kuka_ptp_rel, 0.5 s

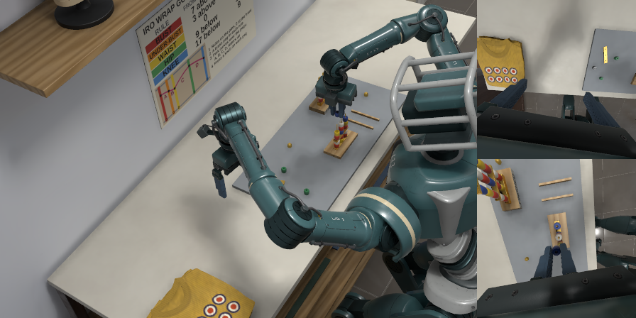R joints 124 27 -107 102 -66 91 -34, 421 -110 965, 4 -14 -99, -97 -23 -1, 16. L joints -15 130 34 95 131 -98 26, 390 342 1087, 0 0 -100, 0 -100 0, 110. Torso joints 265. Base. Camera -439 1055 2289, 52 -46 -72, -73 -68 -10

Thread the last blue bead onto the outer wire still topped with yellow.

R: PTP_REL {A1 0.21, A2 -1.39, A3 0.20, A4 -0.19, A5 1.08, A6 -0.07, A7 4.33}
R: GRIP(0.5)
